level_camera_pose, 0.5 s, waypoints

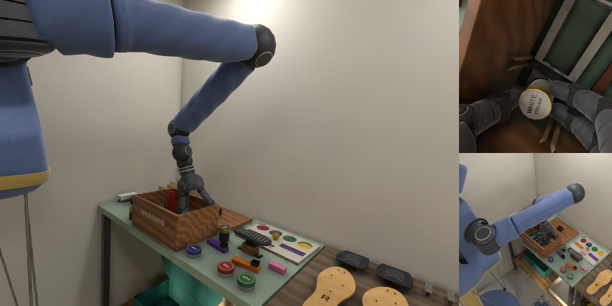R -92 363 896, 32 94 -14, -90 35 25, 34, tips 0 -29 177, 15 26 178, -15 29 178. Base. Camera 421, 1 11 99, 100 -7 0
R477591474532594486410535525034t500500500i500500500m500500500 B500500500

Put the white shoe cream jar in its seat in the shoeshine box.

R477589474532594486409535525037t500499500i500503500
